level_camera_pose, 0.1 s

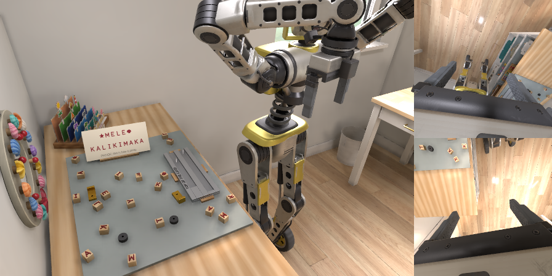R 270 305 615, 0 100 0, 81 0 59, 110. L 566 291 714, 0 100 0, -81 0 -59, 110. Base. Camera 766, 0 54 84, 100 0 0
R568576404500600500581500559110 L642573428500600500419500441110 B500500500

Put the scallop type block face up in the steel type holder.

B443500500
